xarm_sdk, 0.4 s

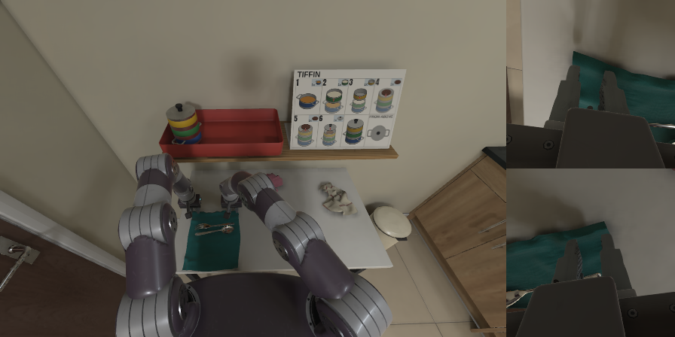R 504 100 40, 9 0 -100, 5 -100 0, 23. L 501 295 39, 7 2 -100, 4 -100 -2, 24. Base. Head 0 48. Camera 23 2 891, 67 0 -74, 0 -100 0
right.set_servo_cartesian([504.5, 100.0, 39.7, 179.8, -5.0, 2.8])
right.set_gripper_position(209)
left.set_servo_cartesian([501.4, 295.4, 39.2, -179.1, -4.1, 2.4])
left.set_gripper_position(215)
base.move(0.0, 0.0, 0.0)
head.move(-0.1, 48.0)

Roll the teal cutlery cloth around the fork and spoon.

right.set_servo_cartesian([509.7, 100.7, 18.4, 179.7, -3.4, 2.8])
left.set_servo_cartesian([507.2, 295.4, 18.6, -179.6, -2.3, 2.3])
